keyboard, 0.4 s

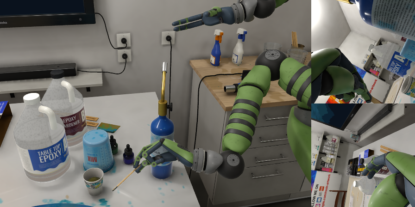R 110 219 886, -76 -1 -65, -59 43 68, 118, tips 15 -28 141, 23 110 144, 6 110 144. L -43 567 603, -87 44 -23, 50 71 -49, 0, tips 17 -42 145, 15 -54 144, 7 -33 71. Camera 722, 0 50 86, 100 0 0

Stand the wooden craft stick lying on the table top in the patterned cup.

L> a60 r26 w37 k3 e9 l12
